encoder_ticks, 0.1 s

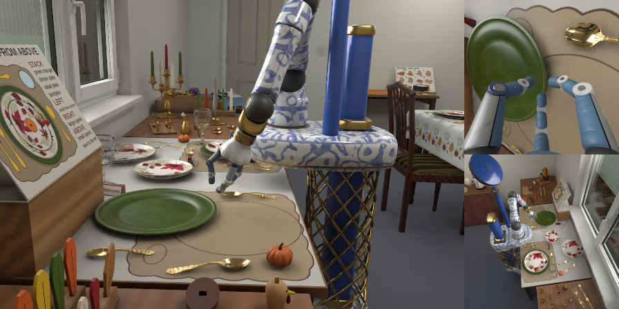R joints -91 43 -23 118 -27 25 -62, 290 340 77, 42 -15 -90, -84 30 -44, 27, tips 0 -21 146, 19 11 147, -18 10 147. Torso joints 557. Base. Camera 260 1462 457, 0 -97 -25, -100 0 2
1015,2537,1791,3392,1744,2336,1343,27,0,-21,146,19,11,147,-18,10,147,557,0,0,2048

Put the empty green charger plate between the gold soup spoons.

929,2576,1755,3386,1683,2302,1371,27,0,-21,146,19,11,147,-19,11,147,557,0,0,2048
